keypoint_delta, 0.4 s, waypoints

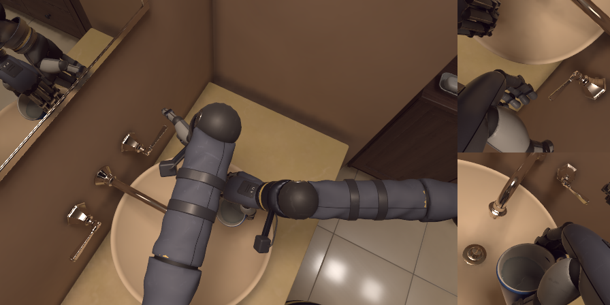R 30 759 186, -9 100 -3, -86 -6 50, 72, tips 15 -3 124, 20 85 125, 4 83 126, -13 95 122, -28 104 103. L -99 620 331, -63 41 66, -36 -91 23, 62, tips 15 -8 124, 21 -85 125, 4 -86 125, -12 -87 121, -28 -88 109. Camera 1784, 3 92 39, 100 -3 0

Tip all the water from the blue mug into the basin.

R475488476526492566539502527t500538498i500482498m500491498r500493501l500497502 L503490500498497501500505497t500500500i500500500r500500500l500501500
